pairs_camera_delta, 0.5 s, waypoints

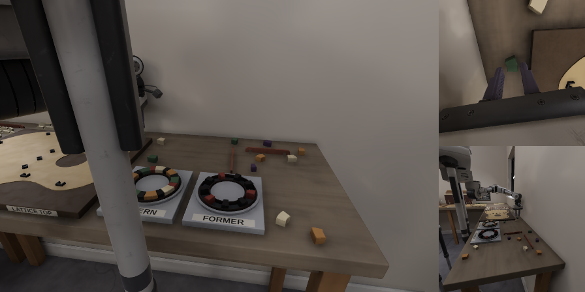R -300 -72 863, -2 90 44, 5 44 -90, 30. Base. Camera 1220, 2 -90 -44

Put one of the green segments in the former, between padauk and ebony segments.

position x=-1 y=+17 z=+8 rotation rx=+0.3 ry=+1.7 rz=+0.7 grip=-30 | base forward=+0 left=+0 turn_left=+0.0
